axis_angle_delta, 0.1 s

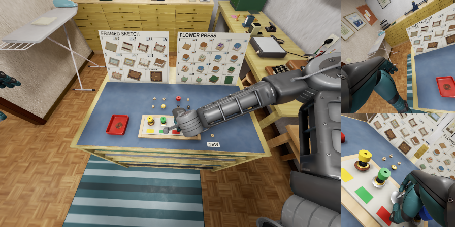R 461 -170 898, 0 0 -100, 97 -26 0, 21, tips 17 21 107, 17 71 108, 6 45 64, -10 42 57. L 560 272 1212, 0 0 -100, -100 0 0, 96, tips 15 12 123, 21 -106 124, 4 -106 125, -13 -107 122. Base. Head -24 58. Camera 223 -28 1432, 49 -22 -85, -41 -91 0

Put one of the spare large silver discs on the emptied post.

right position: 0.0 0.0 1.4; gripper: 2.2; thumb: 0.0 -0.1 0.0; index: 0.0 0.2 0.0; middle: 0.0 -0.1 0.5; ring: 0.0 -0.1 0.4
left position: 0.0 0.0 0.0
base: 0.0 0.0 0.0
